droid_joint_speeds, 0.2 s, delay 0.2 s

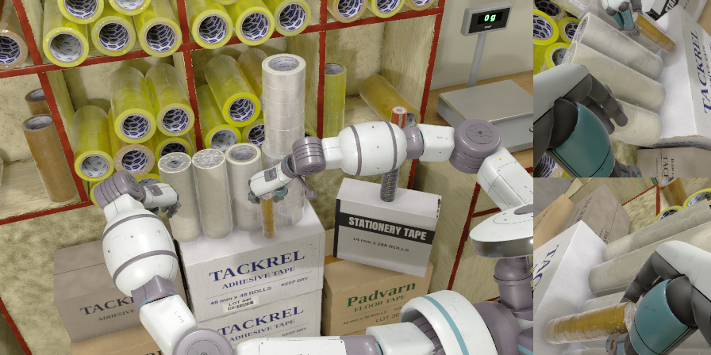R joints 140 -3 -93 78 77 -54 5, 755 380 1027, 42 -10 -90, 22 97 0, 19, tips 21 30 153, 22 85 155, 9 54 86. L joints 12 100 37 76 124 -73 -77, 693 705 1105, 35 18 -92, -49 87 -1, 55, tips 21 -20 153, 30 -95 155, 6 -95 155. Torso joints 306. Camera -419 690 2122, 74 -20 -64, -29 -96 -4

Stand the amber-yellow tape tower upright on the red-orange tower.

[0.02, 0.00, 0.06, -0.04, 0.05, -0.05, -0.06, 0.97, 0.000, 0.000, 0.000, 0.000, 0.000, 0.000, 0.000, 0.000, -0.006, -0.02, 0.00, -0.01, 0.00, 0.01, 0.01, -0.01, 0.53, 0.000, 0.000, 0.000, 0.000, 0.000, 0.000, 0.000, 0.000, 0.000, 0.006]
